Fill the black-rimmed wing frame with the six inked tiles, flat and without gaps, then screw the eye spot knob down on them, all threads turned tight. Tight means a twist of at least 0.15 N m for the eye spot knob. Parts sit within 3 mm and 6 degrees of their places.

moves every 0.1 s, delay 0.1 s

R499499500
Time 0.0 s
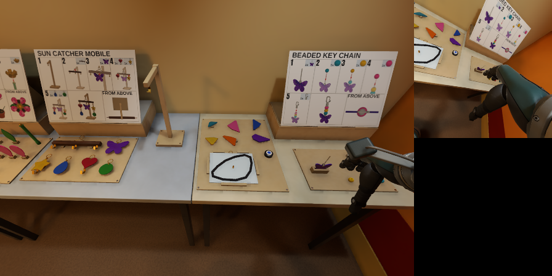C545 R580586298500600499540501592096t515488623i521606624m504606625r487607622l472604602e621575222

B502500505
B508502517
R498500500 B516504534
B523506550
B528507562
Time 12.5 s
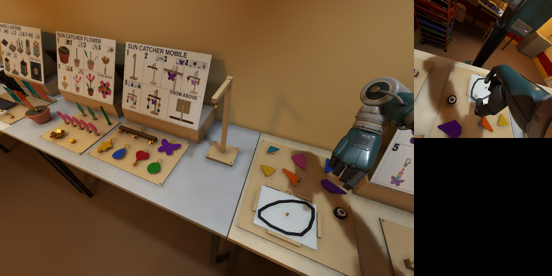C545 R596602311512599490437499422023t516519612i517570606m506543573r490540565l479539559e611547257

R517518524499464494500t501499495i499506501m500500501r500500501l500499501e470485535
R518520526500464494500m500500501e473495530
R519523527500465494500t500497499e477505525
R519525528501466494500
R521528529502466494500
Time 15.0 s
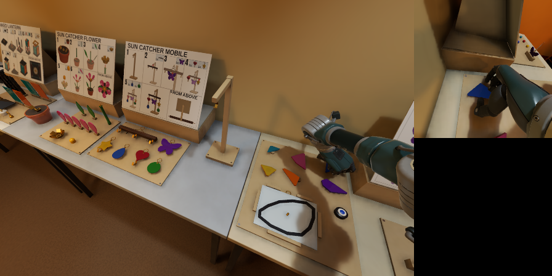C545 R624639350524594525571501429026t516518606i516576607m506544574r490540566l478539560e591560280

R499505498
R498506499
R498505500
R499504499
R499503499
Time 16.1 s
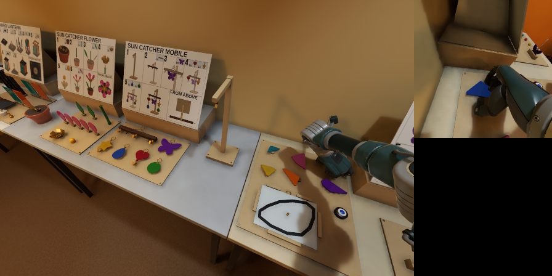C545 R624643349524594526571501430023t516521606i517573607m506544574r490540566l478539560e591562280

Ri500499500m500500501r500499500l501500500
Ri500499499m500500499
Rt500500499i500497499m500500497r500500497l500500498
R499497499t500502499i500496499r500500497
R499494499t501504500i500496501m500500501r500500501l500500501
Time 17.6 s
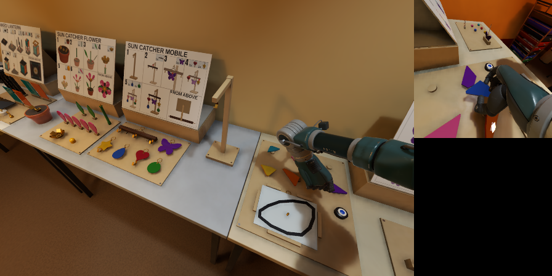C545 R596635328536592513536499407017t517524607i517568607m506544567r490540560l479540554e593556279

R453500467499521499500
R453500467498521499500m500501498r499501499l500501499e493498506
R453501466498520499500e493500506
R453500467499520499500e496503504
R456502469498519500500r500501499
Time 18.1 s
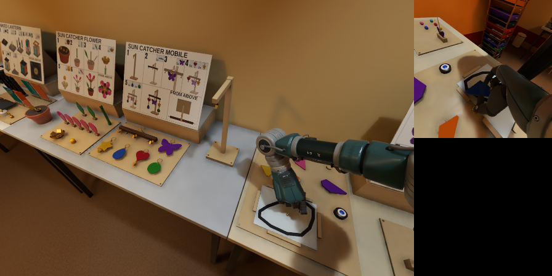C545 R572636311541591498500497400018t517524607i517568607m506545564r490541558l478541553e591556280

R461503473498517500500
R468504478499514500500
R478503485499510500500
R487502491499506500500
R494501496
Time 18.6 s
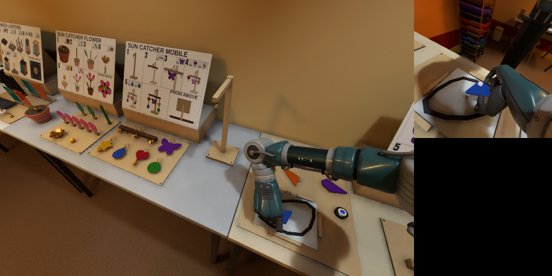C545 R556637299540591486476496403018t517524607i517568607m506545564r490542558l478541552e590559281

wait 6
R499500500
hold
hold
hold
R497502502501499499500
R497504504501498498500t499503498
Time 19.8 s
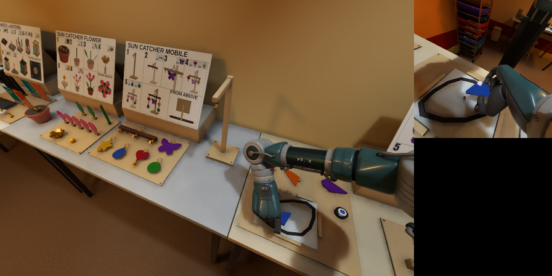C545 R555637298539591485475495403018t517524607i517568607m506545564r490542558l478541552e590559281

R497506503501499498500
R498507500
R499508499
R499508499
R499506499
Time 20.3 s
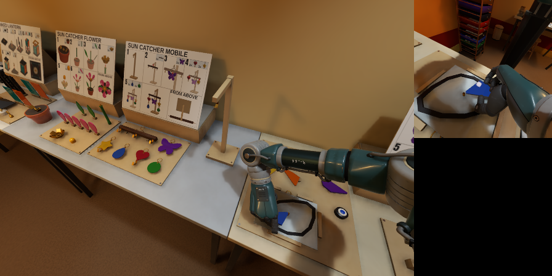C545 R555640300541590487476497403017t517524607i517568607m506545564r490542558l478541552e588561283

R499504499
R498502500
R497502499
hold
hold
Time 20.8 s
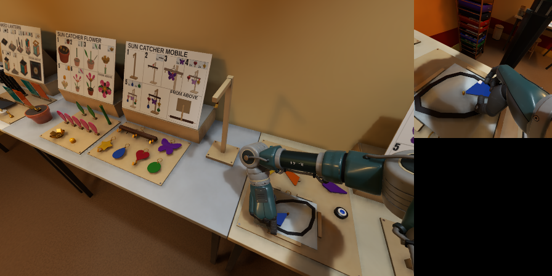C545 R554642300541590487476497403017t517524607i518568606m506545564r490542558l478541552e588562283

hold
Rt499502499i500498500
Rt499500500i500499500
Rt500499500i500501500
Rt500498500i500502500
Rt500497499i500503500
Rt499497500i499503501
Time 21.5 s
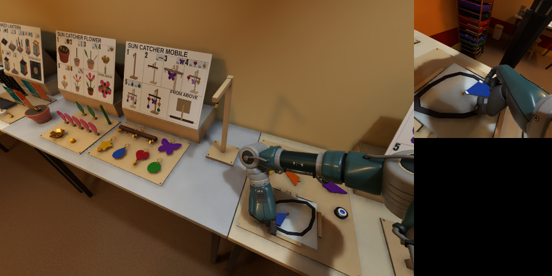C545 R554642300541590487476497403019t517522607i518569606m506545564r490542558l478541552e588562283

Rt499496500i499504501
Ri499504501
Rt498497500
R499501500i499503501
R499499500
R499496499i500503501
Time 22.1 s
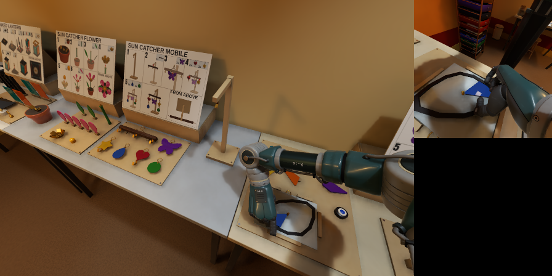C545 R554642300541590487476497403025t517518606i517572606m506545564r490542558l478541552e588562283

R500490501500496500500i499502502m500499510r500498508l500498507
R503482505500489501500t500503499i500498500m500499509r500498507l500499506
R508481511499479503500t501504499i500495499m500500504r500500503l500500502
R513487518498468504500t501501500i500499500m500500503r500500503l501500502
R517494523496459505500t501500501i500502501r500500502
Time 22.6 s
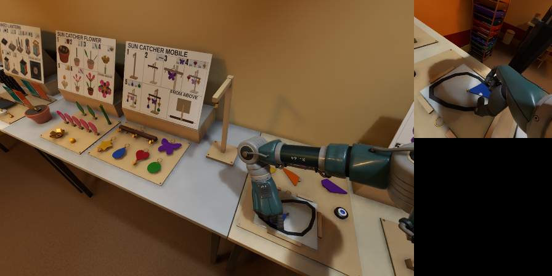C545 R557636303540592496498496400022t516520606i517571606m506544571r490541563l478540557e587558283

R519497527495454505500r500500502l500500502
R521499528494451504500r500500501l500500501e499483500
R521499529494451503500e500481499
R521499529494451502500e505480495
R521499530493451501500
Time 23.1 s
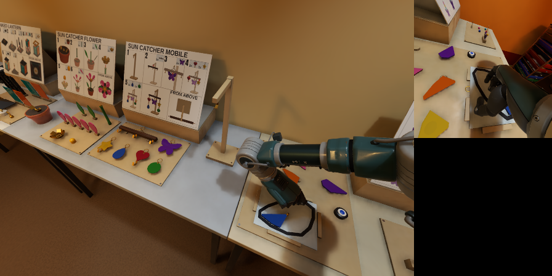C545 R568635319526595515574490434024t517520607i517574608m506543574r490540566l479539560e586550284

R521500530493451500500
R521501530493451498500e521493483
R519502528494453497500e528506478
R517504524495459496500e528508477
R514504519497468497500e522507480
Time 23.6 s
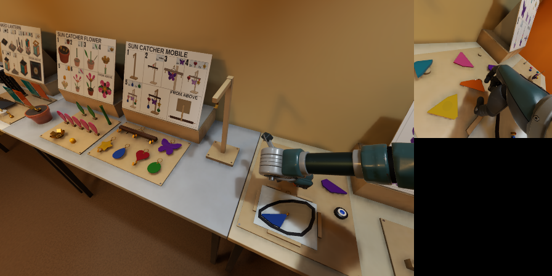C545 R578636334512598518598485516024t517520607i517574608m506543574r490540566l479539560e595545277

R509502513499478498500e517508484
R504501508500487499500
hold
hold
hold
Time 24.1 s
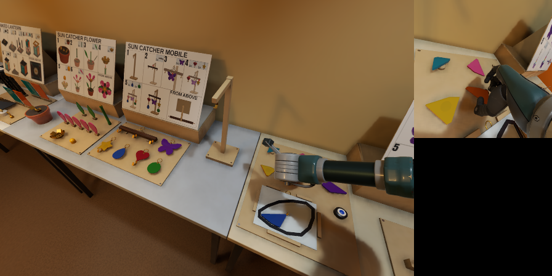C545 R581637340510598519588483543024t517520607i517574608m506543574r490540566l479539560e601548270

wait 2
R501501499499500499500t500502499i500499499
R502503498t500504499i500496499m500500498r500500498l500500498
R501506498499500500500t500501500i500499500m500501500r500500499l501500500
R499508499t500503500i500498500m500500499r500500499l500500499
R498510500t500499500i500500501m500500501r500500501l500500501
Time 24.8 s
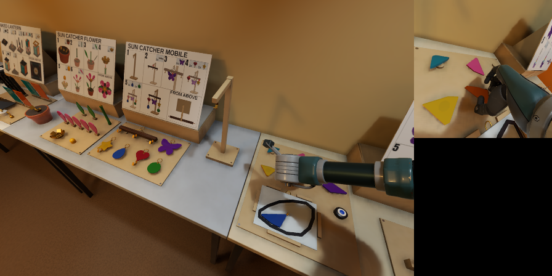C545 R582639339510598518588483544020t517522606i517572607m506544573r490540565l479539559e602548270

R498510500
R499508499
R500505499
hold
hold
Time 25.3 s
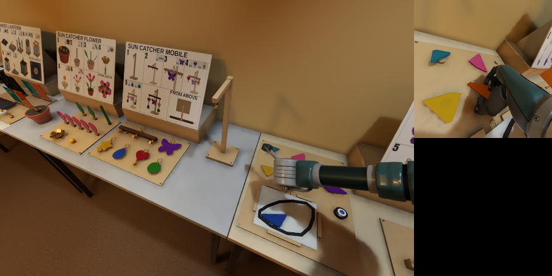C545 R582643339510598518588483544021t517522606i517572608m506543574r490540566l478539559e601551271

Rt501505501i501495500
Rt501510501
Ri501495500
Rt500502500i500495500
Rt499495499i500498499
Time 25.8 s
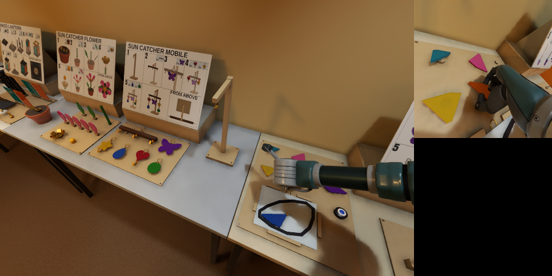C545 R582643339510598517588483544012t518529607i518567608m506543574r490540566l478539560e601551271

Rt499498499i500496498m500500498r500500498l501500498
R497500500t500500499m500500497r500500497
R494500500t500503499i500497499m500500497l501500497
R492500501i500497499m500500497r500500497
R492500501500500502500t501503500i501496500m500500497r500500497l500500497
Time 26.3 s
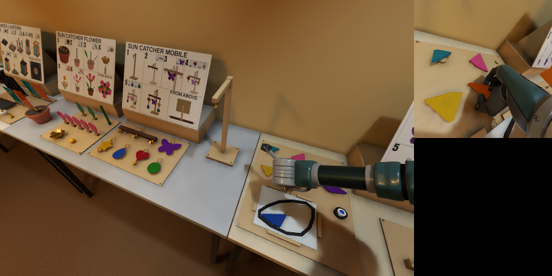C545 R581644339510598517588483543012t517527606i518565607m506544571r490540563l479539557e601551272

R492500502500500504500i501496499m500500497
R493500502499499506500m500500497r500500497l500501498
R493501502499499507500t500502499m500500497l500501498
R493501502499500507500
R494501501499500507500m500501498r500501499l500501499
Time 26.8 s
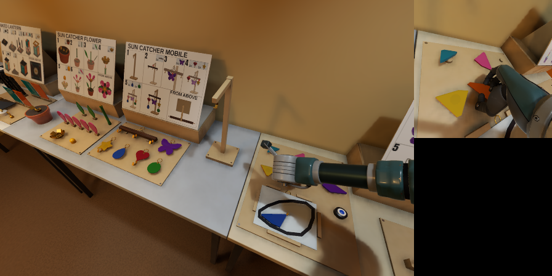C545 R578644341501599516589492544011t517528606i518565608m506544566r490540559l479540553e601552271

R496501501499500507500
R498501500500500505500
R498500500500500503500r500501499l500501499
hold
hold
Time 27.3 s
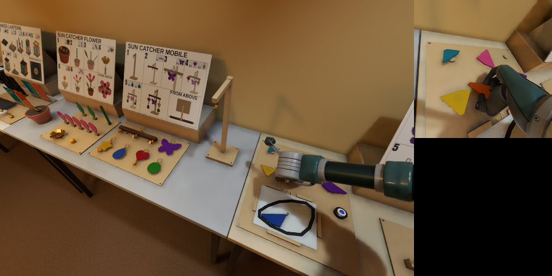C545 R576644341491598515590501544012t517528606i518566608m506545565r490541558l478541552e603552269

R499500499
Rt500501499i500497499
Rt499500500i500499500
Rt500499500i500501500
Rt500498500i500502500
Rt500497501i500502500
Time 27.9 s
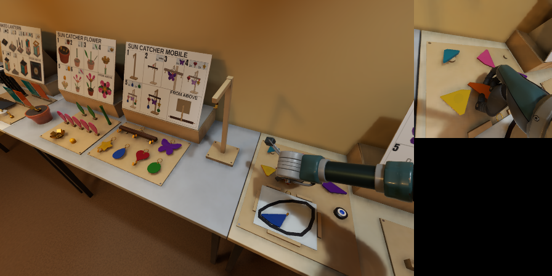C545 R576644341491598515590501544013t517528606i518567608m506545565r490542558l478542552e603552269

Rt500496501i500503500
Rt499496500i499504500m500499504r500500502l500498502
Rm500500506r500500504l500499503
Rm500500506r500499503l500500504
Rt500499500m500500505l500500503
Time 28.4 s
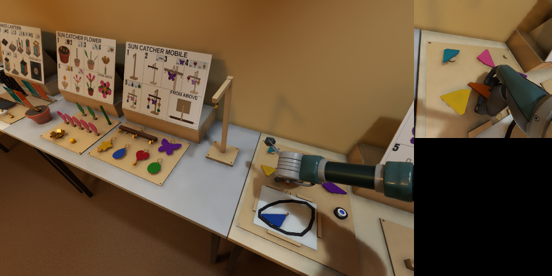C545 R576644341491598515590501544020t516523606i517571608m506544569r490541560l478540554e603552269

Rm500499504r500500502l500500503
Rr500500502
R499498500
R499495500r500500502l501500501
R499493500
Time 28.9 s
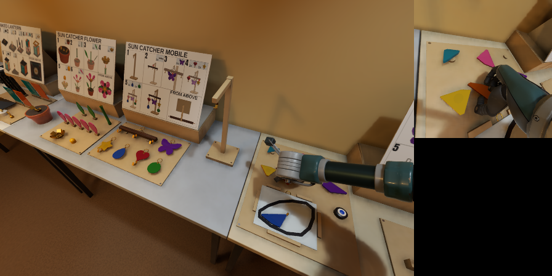C545 R576644341491598515590501544021t516522606i517572608m506543574r490541563l478540558e603552269

R499492499r500500502
R499493499l500499501
R499495499r500499502
hold
hold
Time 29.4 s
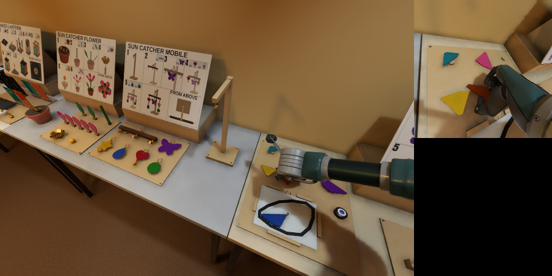C545 R576641341491598515590501544021t516522606i517572608m506543574r491540566l478539559e604550268

hold
R499500500496500497500
R499501500491499495500
R499501500489499494500
R499502499490499495500
R499503499494499497500
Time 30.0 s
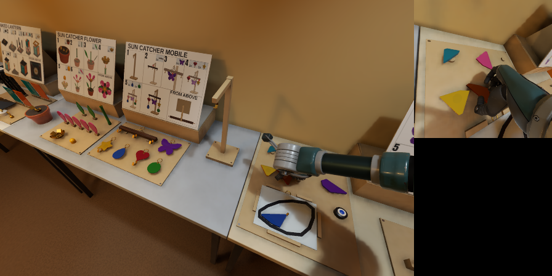C545 R576641340497600505589501545021t516522606i517572608m506543574r491540566l478539559e600549272

R499505499
R500506499
R499505499
R499504500
R499503500
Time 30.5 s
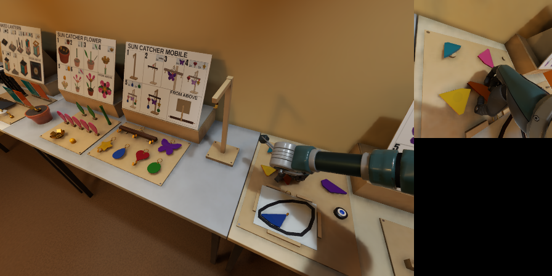C545 R577644340499600500589501546021t516522606i517572608m506543574r491540566l478539559e598550274

hold
hold
R498501499499500500500t501505500i501496501
hold
Ri500496501
Rt500502500i500495500
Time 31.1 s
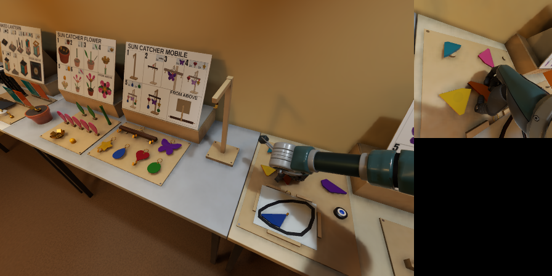C545 R577644340499600499589501546016t517525606i518569607m506543574r491540566l478539559e598551274

Rt500502500
Rt500498500i500500501
Rt500500499i500499499m500500499r500500499
Rt500502499i500497499m500500497r500500497l501500497
R499500499
R499496499t500503499i500496499m500500497r500500497
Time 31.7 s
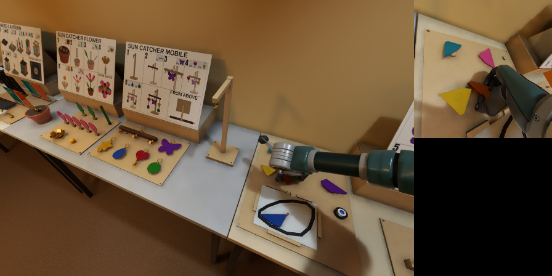C545 R577644340499600499589501546013t517526606i517566607m506543572r491540564l479539558e598551274

R496490496500496500500t500503499m500500497r500500497l500500498
R492482490499489500500i501495499m500500497l500500498
R486479479498477500500m500500497r499500497l500500498
R480482468496465499500e524488470
R474489459495456498500m500500497r500501498l500501498e527493465
